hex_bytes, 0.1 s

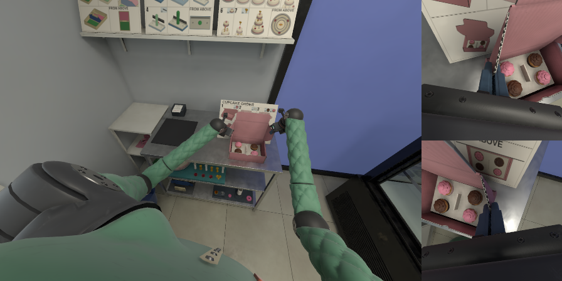R 401 643 689, -14 91 40, 94 0 33, 2. L 126 672 729, 44 71 55, 78 0 -62, 2. Base. Head 30 46. Camera 841, 0 72 69, 100 0 0

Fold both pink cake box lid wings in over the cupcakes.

8017D28027A58018BDFEE7FA8357FC8A67FF758FF0800800800800800
